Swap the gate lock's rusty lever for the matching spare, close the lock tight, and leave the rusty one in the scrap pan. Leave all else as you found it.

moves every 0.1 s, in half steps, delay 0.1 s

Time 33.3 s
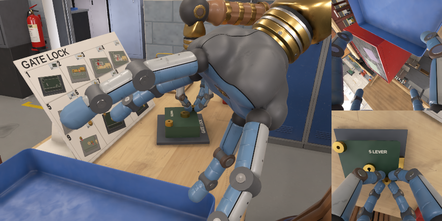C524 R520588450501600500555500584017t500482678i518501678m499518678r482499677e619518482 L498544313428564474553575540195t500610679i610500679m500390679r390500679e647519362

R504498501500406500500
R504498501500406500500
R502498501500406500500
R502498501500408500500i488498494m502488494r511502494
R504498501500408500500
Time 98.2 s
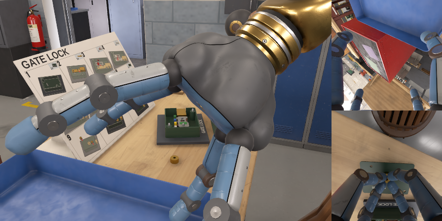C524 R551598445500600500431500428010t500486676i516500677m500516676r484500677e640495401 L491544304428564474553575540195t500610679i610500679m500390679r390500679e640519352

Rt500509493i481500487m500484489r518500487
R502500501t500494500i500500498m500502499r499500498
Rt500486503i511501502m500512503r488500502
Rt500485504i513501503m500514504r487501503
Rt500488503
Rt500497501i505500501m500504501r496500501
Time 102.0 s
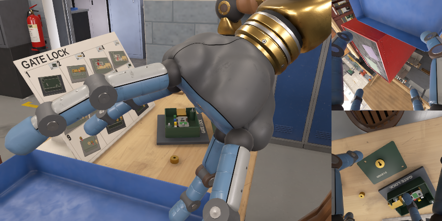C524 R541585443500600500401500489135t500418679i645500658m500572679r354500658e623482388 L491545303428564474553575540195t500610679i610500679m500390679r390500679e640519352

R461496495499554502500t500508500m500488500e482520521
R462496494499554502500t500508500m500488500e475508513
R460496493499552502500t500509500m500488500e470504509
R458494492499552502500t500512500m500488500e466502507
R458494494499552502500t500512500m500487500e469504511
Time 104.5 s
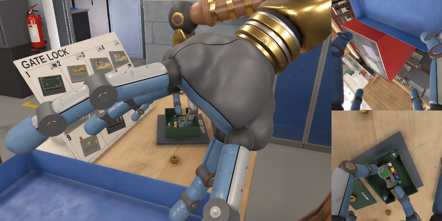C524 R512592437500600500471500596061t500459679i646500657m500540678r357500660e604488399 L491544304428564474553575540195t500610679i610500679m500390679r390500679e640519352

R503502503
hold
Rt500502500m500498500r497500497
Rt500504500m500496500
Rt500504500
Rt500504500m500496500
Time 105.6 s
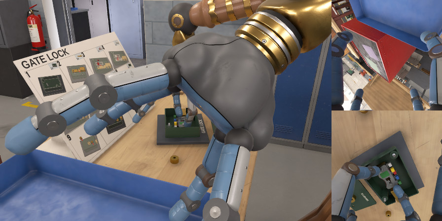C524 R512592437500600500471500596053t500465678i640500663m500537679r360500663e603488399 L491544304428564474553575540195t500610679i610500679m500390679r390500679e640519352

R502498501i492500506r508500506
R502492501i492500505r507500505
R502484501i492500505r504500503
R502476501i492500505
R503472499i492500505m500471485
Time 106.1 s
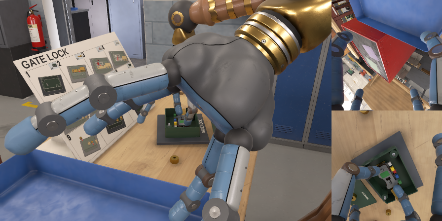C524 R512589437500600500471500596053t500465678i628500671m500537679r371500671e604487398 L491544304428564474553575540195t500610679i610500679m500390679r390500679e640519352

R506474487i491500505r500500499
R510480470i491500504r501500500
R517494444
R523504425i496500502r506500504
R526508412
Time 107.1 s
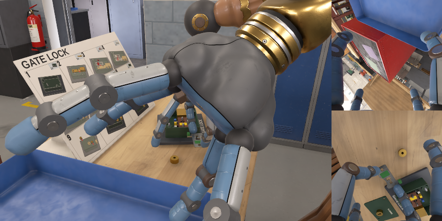C524 R522591401500600500471500596053t500465678i616500677m501537679r377500674e618480387 L491544303428564474553575540195t500610679i610500679m500390679r390500679e640519352

R509538480
R504530495r504500502
R502524501r504500502
R502518501
R504508501
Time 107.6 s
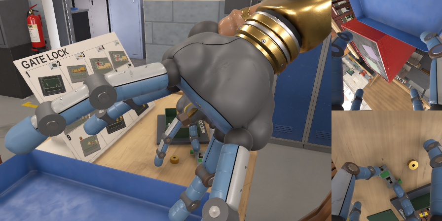C524 R523599398500600500471500596053t500465678i616500677m501537679r383500677e616483390 L491544304428564474553575540195t500610679i610500679m500390679r390500679e640519352

hold
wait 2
Rt500518491r501500500
Rt500513494i508500496m499479490r493500496
Rt500502498i517500491m499492496r483500490
Rt500495501i522500487m499502500r478500487
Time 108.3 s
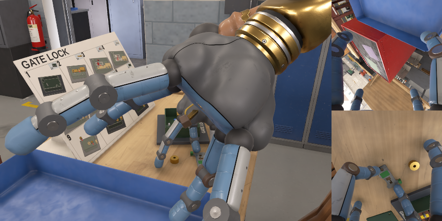C524 R523600398500600500471500596053t500465678i620500675m501537679r380500675e616483390 L491544304428564474553575540195t500610679i610500679m500390679r390500679e640519352

Rt500495501i522500485m499505501r481500487
Rt500495501i515500489m499506501r486500489
R502496501t500498500m499503500
R502488501
R501478503t500501500m500499500
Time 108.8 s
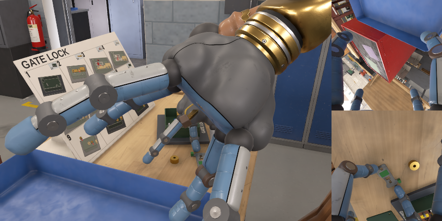C524 R523599398500600500471500596063t500459679i645500658m500541679r355500658e617483389 L491544304428564474553575540195t500610679i610500679m500390679r390500679e640519352

R500464506500498500500t500501500
R500452513500496500500
R492446535500494500500
R486450561500492500500
R481466582500492500500
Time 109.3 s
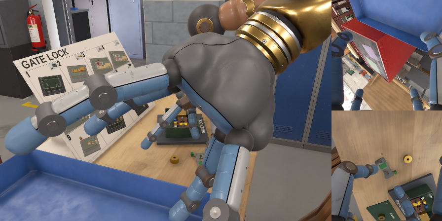C524 R522588403500600499468500595061t500460679i646500657m500540679r354500658e618480387 L491544303428564474552575540195t500610679i610500679m500390679r390500679e640519352

R477484594501492498500
R476492597501494498500
R477490594500494500500
R482492585500494500500
R484494573500494500500
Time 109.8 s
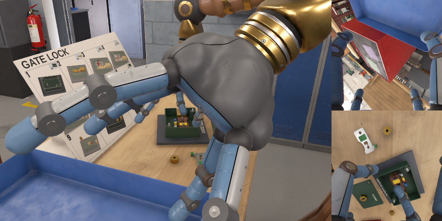C524 R515583428500600499461501592061t500460679i646500657m500540679r354500658e608486395 L491545304428564474553575540195t500610679i610500679m500390679r390500679e640519352

R492504550
R497514527499498502500
R501510511
R503502505502500501500
hold
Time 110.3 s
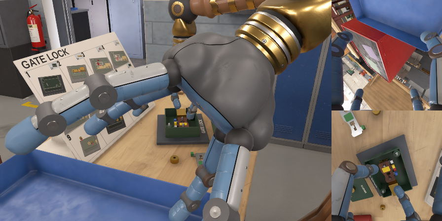C524 R513585437500600499458501591061t500460679i646500657m500540679r354500658e606488398 L491544304428564474553575540195t500610679i610500679m500390679r390500679e640519352

hold
R499512502
R499526502
R501528503
R501522503
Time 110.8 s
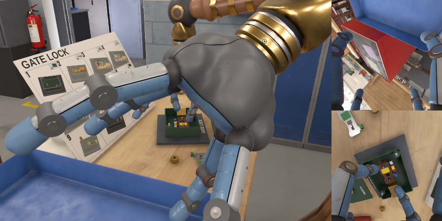C524 R512589437500600500459500591061t500460679i646500657m500540679r354500658e605489400 L491544304428564474553575540195t500610679i610500679m500390679r390500679e640519352

R502518501
R502514501
R502508501
hold
hold
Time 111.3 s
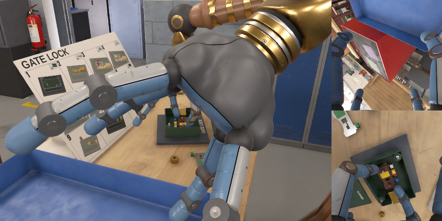C524 R512593437500600500459500591060t500460679i646500657m500539679r354500658e604490401 L491544303428564474553575540195t500610679i610500679m500390679r390500679e640519352

Rt500503500m500498500
Rt500505500m500496500
Rt500505500m500495500
Rt500505500m500495500
Rt500503499i499500501m500494498r501500501
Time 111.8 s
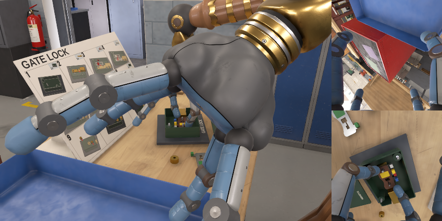C524 R512593437500600500459500591053t500465679i646500657m500537680r354500658e604490401 L491544304428564474553575540195t500610679i610500679m500390679r390500679e640519352

Rt500510495i494500505m500484493r506500505
Rt500517491i493500506m500473486r508500506
Rt500519490i492500506m500471485r508500506
Ri492500506r508500506
Ri492500506r508500505
Ri492500505r508500505
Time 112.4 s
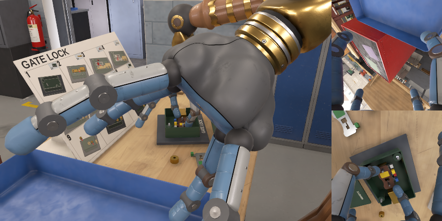C524 R512593437500600500459500591053t500465678i635500666m499537679r365500666e605490401 L491544304428564474553575540195t500610679i610500679m500390679r390500679e640519352

Ri492500505r508500505
Ri492500505r507500504
Ri492500505r507500504
R504494501i491500505r507500504
R504488501
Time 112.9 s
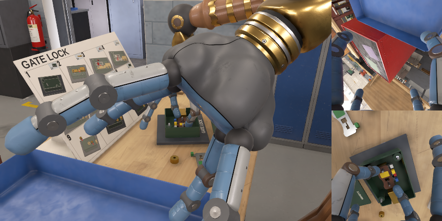C524 R512593437500600500458500591053t500465678i623500674m499537679r377500673e605490401 L491544304428564474553575540195t500610679i610500679m500390679r390500679e640519352

R502484501r506500503
R502480501
R502478501i498500501r504500502
R503476503
R508468509
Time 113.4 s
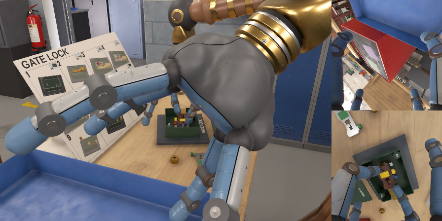C524 R512588437500600500459500591053t500465678i618500677m498537679r384500677e605489399 L491544304428564474553575540195t500610679i610500679m500390679r390500679e640519352

R515462518
R536472537
R556488559
R564496572
R567498576
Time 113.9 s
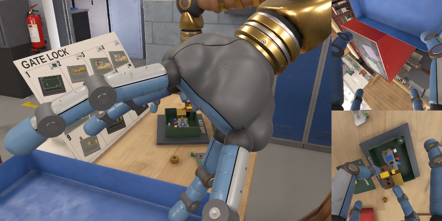C524 R521582447499600500459500591053t500465678i617500677m498537679r385500677e612491399 L491545303428564474553575540195t500610679i610500679m500390679r390500679e640519352

R567500576
R567500576e521514511
R568500574e517514512
R568500574e518516517
R569500576e517518518
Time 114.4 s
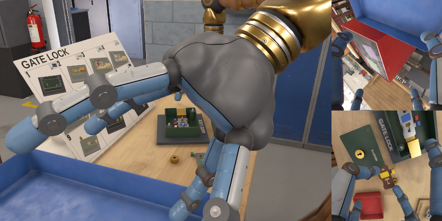C524 R539582467499600500458500591053t500465678i617500677m498537679r385500677e620495402 L491545304428564474553575540195t500610679i610500679m500390679r390500679e640519352

R569498576e513518519
R568500574e510518520
R568500574e509518524
R567500576e506518525
R566502573e504518527
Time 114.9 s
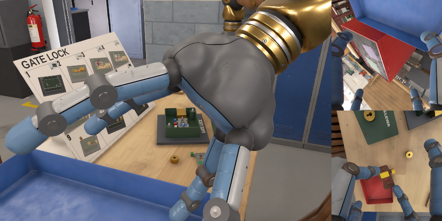C524 R558582488499600500458500591053t500465678i617500677m498537679r385500677e623500408 L491544304428564474553575540195t500610679i610500679m500390679r390500679e640519352

R557516563e504518527
R545528549e502516524
R526532528
R511528512
R503518503
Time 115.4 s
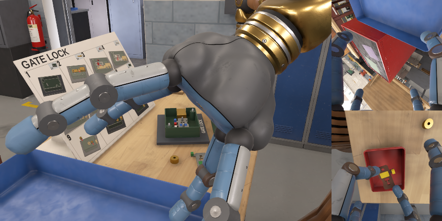C524 R569588500500600499458500591053t500465678i617500677m498537679r385500677e624504414 L491544304428564474553575540195t500610679i610500679m500390679r390500679e640519352

hold
hold
hold
R502512501501500503500
R500526500502500507500
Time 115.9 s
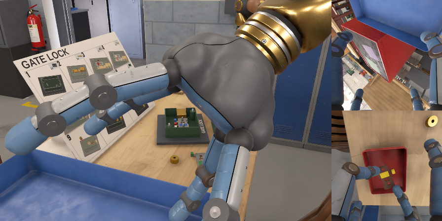C524 R569589501500600500459500591053t500465678i617500677m498537679r385500677e624504414 L491544304428564474553575540195t500610679i610500679m500390679r390500679e640519352

R500532500
R502530501
R502526501e494502504
R502520501
R502510501
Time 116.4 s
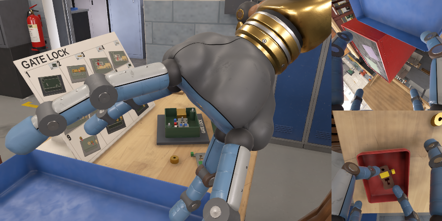C524 R569598500497600500459498591053t500465678i617500677m498537679r385500677e624504414 L491544304428564474553575540195t500610679i610500679m500390679r390500679e640519352

hold
hold
Rt500519491r499500500
R502498501t500513494i507500496m502478490r492500496
Rt500503498i520500488m502492496r480500489
Rt500495500i520500487m502502499r480500488
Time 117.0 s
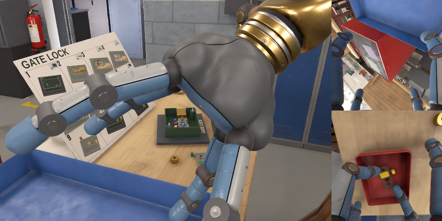C524 R569598500497600501459498591053t500464678i625500673m498537679r376500673e624504414 L491544304428564474553575540195t500610679i610500679m500390679r390500679e640519352

Rt500495501i516500489m502504500r484500489
Rt500495501i513500490m501506501r486500489
R501496503t500498501m501503501
R501488503m500501500
R501476503500498500500t500504500m500497500
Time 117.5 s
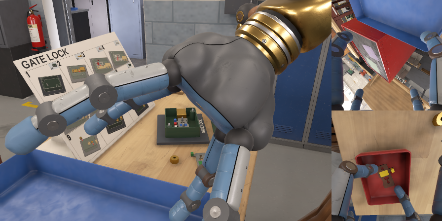C524 R569597500497600501459498591063t500459679i645500658m500541679r354500658e624504414 L491544304428564474553575540195t500610679i610500679m500390679r390500679e640519352

R497464503500492500500t500509499m500492500
R487458508498484499500t500513499m500488500
R463464523498476499500t500513500m500488500e497522541
R438476538500472500500t500512500m500487500e490536568
R421488545500472500500t500503500m500496499e486544592
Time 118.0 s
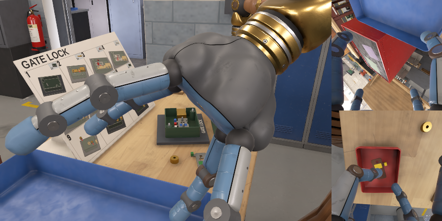C524 R560588505497600501444498583031t500476679i646500658m500526679r354500657e624508422 L491544303428564474553575540195t500610679i610500679m500390679r390500679e640519352

R416496548500472500500t500506497i498500502m500490495r503500502e487544607
R419498546500472500500t500502500i500500499m500497500r501500500e488538616
R421498545499474502500t500503501r499500499e493532622
R437498536499480502500t500502501i501500499m500499502e498524611
R455498527499484502500t500505498i503500498m500493497r500500501e502516594
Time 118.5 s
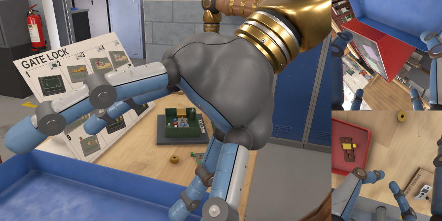C524 R539587516500600501425499567021t500481679i642500661m500521679r354500657e622518453 L491544304428564474553575540195t500610679i610500679m500390679r390500679e640519352

R461498521499488504500t500501500i504500496m500499500r500500501
R464498519497488503500t500504498i502500498m500494497r502500502
R466500520497488503500t500509495i496500504m500487493r505500504
R463500523499486504500t500498501i501500499m500501501r499500499e510494626
R458498526499486504500r495500496e495486621
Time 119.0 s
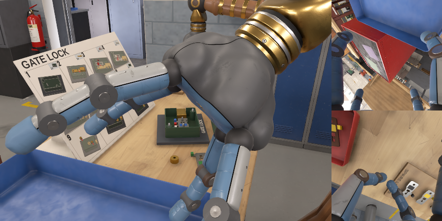C524 R528587522500600501418499557003t500488675i643500660m500510674r360500663e625519484 L491544304428564474553575540195t500610679i610500679m500390679r390500679e640519352

R454496524497486503500r495500496
R449496525497484503500r497500497
R436496533497480501500
R423496540497476501500r498500498
R416496543499472504500
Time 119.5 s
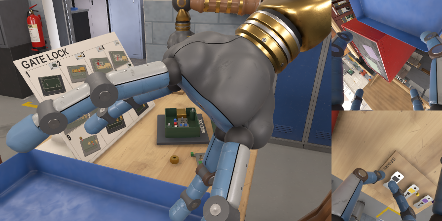C524 R512587531501600500409501541017t500481679i646500657m500518678r357500660e614510513 L491544304428564474553575540195t500610679i610500679m500390679r390500679e640519352

R414496543499472504500
R421494541499474504500e416442560
R434494533499478504500
R459504520499484504500
R481512506499490502500
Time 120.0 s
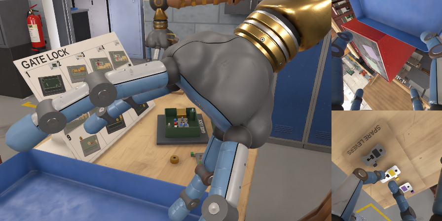C524 R493588541501600500402501520017t500481679i646500657m500518678r356500659e594497527 L491544304428564474553575540195t500610679i610500679m500390679r390500679e640519352

R493506502
R499500497
hold
hold
hold
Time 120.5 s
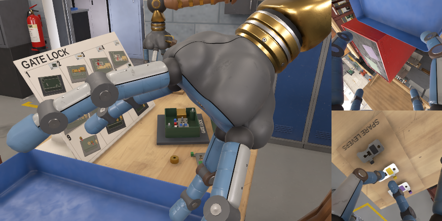C524 R492589541500600500402500518017t500481679i646500657m500518678r356500659e593496527 L491544304428564474553575540195t500610679i610500679m500390679r390500679e640519352

hold
R501498496
hold
R501496496
hold
hold
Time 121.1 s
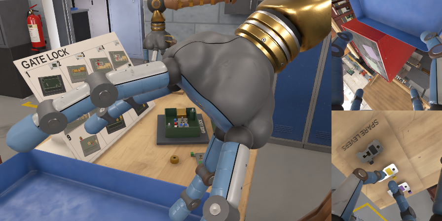C524 R492589541500600500402500518017t500481679i646500657m500518678r356500659e593497527 L491544304428564474553575540195t500610679i610500679m500390679r390500679e640519352

R503500499500498500500
R504508501
R505514504
R505516504499500502500
R504516501
R503514499
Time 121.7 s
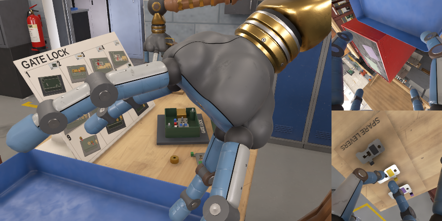C524 R492593542500600500401500517017t500481679i646500657m500518678r356500659e593497526 L491544304428564474553575540195t500610679i610500679m500390679r390500679e640519352

R501512498
R501506498
hold
Rt500503500m500498501r498500498
Rt500505500m500496500
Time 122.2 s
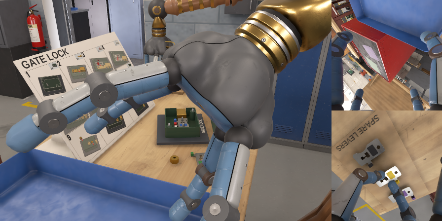C524 R492595542500600500401500517017t500482679i646500657m500518679r356500659e592497526 L491544304428564474553575540195t500610679i610500679m500390679r390500679e640519352

Rt500505500m500495500
Rt500506500m500494500
Rt500503500m500499499
Rt500507495i497500502m500488493r499500499
Rt500514490i493500506m500478485r503500502
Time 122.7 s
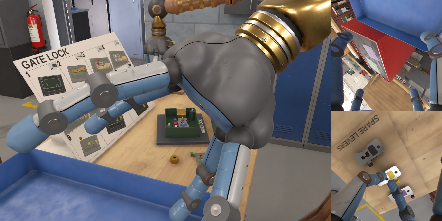C524 R492595542500600500401500517010t500487680i645500658m500516680r357500660e592497526 L491544304428564474552575540195t500610679i610500679m500390679r390500679e640519352

Rt500520486i492500506m500469479r506500505
R503490497t500520487i492500506r507500506
R503476497i492500506r506500504
R503458491500496500500t500515491i492500505m499477486r505500504
R508450477500494500500t500509495i492500505m499485492r505500504
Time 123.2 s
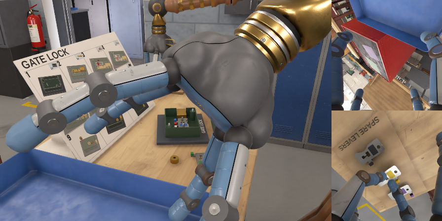C524 R492590541499600500401499516010t500486679i633500668m501516679r368500669e594497526 L491544304428564474553575540195t500610679i610500679m500390679r390500679e640519352

R512462445500492500500t500510494i492500505m499484490r506500504e518512496
R518478415501492498500t500512493i492500504m499481489r502500501e519520481
R522490398501492498500t500514491i492500504m499478486e519526468
R521494395500490500500t500516490i493500504m499476484e517526463
R521498393500490500500t500518489m499473482e513524462
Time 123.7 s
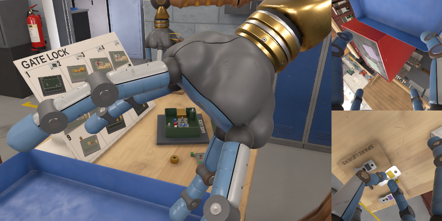C524 R496584520499600500400499508010t500486679i620500674m501515679r376500674e601504520 L491544304428564474553575540195t500610679i610500679m500390679r390500679e640519352

R521500393501492498500t500517490i495500503m499475484
R521498395501492498500t500511494i495500502m499483490r496500497
R521498395498490499500t500509495m499485492
R522498398498490499500i499500501r495500497e507514467
R523498396500492500500e502512469
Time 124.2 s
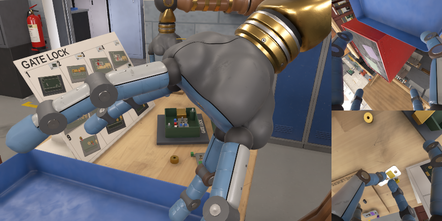C524 R502584491500600500400500499010t500486679i615500677m501515680r377500675e605510509 L491544304428564474553575540195t500610679i610500679m500390679r390500679e640519352

R522498398500492500500
R520498397498490499500
R520498397498492499500
R523498396500492500500e491506472
R523498396500490500500e487502475
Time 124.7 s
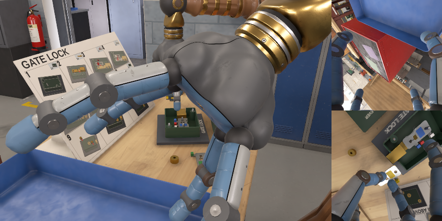C524 R507584462500600500400500491010t500486679i615500678m501515680r372500672e605513499 L491544304428564474553575540195t500610679i610500679m500390679r390500679e640519352

R521496400500490500500e483500475
R521496408498492499500e480500477
R517500419498494499500t500511494m499484490e481500481
R512508445497494501500t500510494m499486491e486498487
R508514471e492498493
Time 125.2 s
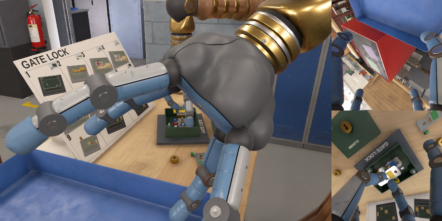C524 R512584439500600500401500484010t500486679i615500678m501515679r372500672e601513493 L491544304428564474553575540195t500610679i610500679m500390679r390500679e640519352

R503510491t500512493i500500499m499483489e495500496
Rt500509495m499485492
hold
R504498501i501500500
R504500501
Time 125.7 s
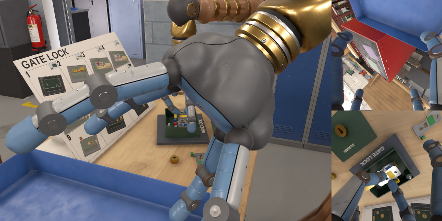C524 R512586437500600500401500484010t500486679i615500677m501516680r372500672e601513492 L491544304428564474553575540195t500610679i610500679m500390679r390500679e640519352

R503508503504502501500
R503516505
R503518503504502501500
R501514503501502503500
R502512501
